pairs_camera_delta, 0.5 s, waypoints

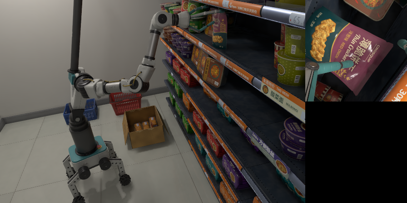R 325 -440 1189, 98 -8 19, 2 -87 -49, 138, tips 0 -14 197, 93 54 196, -92 53 196. Base. Camera 1614, -12 -86 -51

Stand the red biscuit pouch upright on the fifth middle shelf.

position x=-29 y=+6 z=-3 rotation rx=-0.3 ry=-0.2 rz=+0.1 thumb thumb_x=+0 thumb_y=+0 thumb_z=+0 index index_x=+0 index_y=+0 index_z=+0 middle middle_x=-1 middle_y=+0 middle_z=+0 | base forward=+0 left=+0 turn_left=+0.0
